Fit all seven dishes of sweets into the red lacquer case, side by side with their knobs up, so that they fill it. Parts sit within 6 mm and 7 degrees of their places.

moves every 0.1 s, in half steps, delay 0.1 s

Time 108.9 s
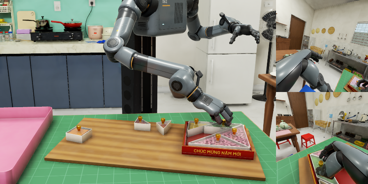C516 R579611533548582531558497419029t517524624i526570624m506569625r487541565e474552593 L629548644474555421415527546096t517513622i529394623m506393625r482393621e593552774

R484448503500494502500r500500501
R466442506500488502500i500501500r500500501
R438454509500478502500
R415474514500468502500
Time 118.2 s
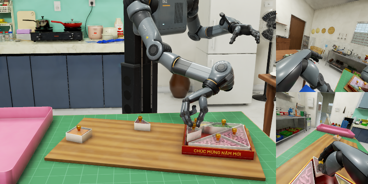C516 R547605507493588454400492500007t517535623i525559624m506558624r486543557e522556600 L629548644474555421415527546096t517513622i529394623m506393625r482393621e593552774

R496530498t504525490i499485494m500487494
R496524498t501510497i500494498m500495498
R498516500t500499500i500501500m500501500
R500508500t500499500
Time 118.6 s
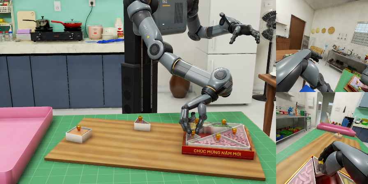C516 R546611507493588454400492500008t517533623i525559624m506558624r486543557e523555599 L629548644474555421415527546096t517513622i529394623m506393625r482393621e593552774

R500504500t500499500i500502500m500502500
R500502500t500498500i500502500m500502500
Rt500495500i500505500m500506500r500500501
Rt500492500i501509500m500510500r500499505
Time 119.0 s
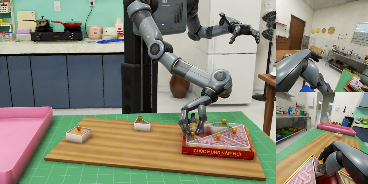C516 R546612507493588454400492500014t517531623i525562625m506561625r486543557e523555599 L629548644474555421415527546096t517513622i529394623m506393625r482393621e593552774

Rt500494500i501507500m500510500r500497507
Ri500503500m500505500r500498507
R500496500r500499505
R500482500t500497500i500502500m500501500r500500503
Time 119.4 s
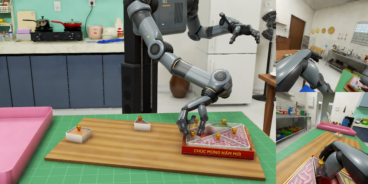C516 R546612507493588454400492500028t517525623i526569625m506570624r487541564e523555599 L629548644474555421415527546096t517513622i529394623m506393625r482393621e593552774

R498462502i500502500
R487444511500496500500r500500501
R473438525498490500500
R450452546498480498500e419562558
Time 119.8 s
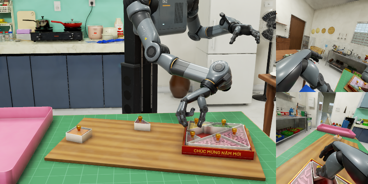C516 R545603508495588453400492497032t516522623i526571625m506571625r487541566e520558601 L630548644474555421415527546096t517513622i529394623m506393625r482393621e593552774

R429470565496472496500e396570583
R414486576494470496500
R414498578494468496500
R414506578496466496500
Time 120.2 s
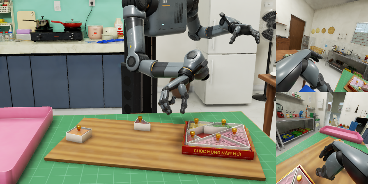C516 R530597522507587451403495477032t517522623i526571625m506571625r487541566e498571616 L629548644474555421415527546096t517513622i529394623m506393625r482393621e593552774

R416508578496466496500e373504606
R416508578498468496500e373484606
R418510576498468496500e381464609
R427516567498472494500e399454602
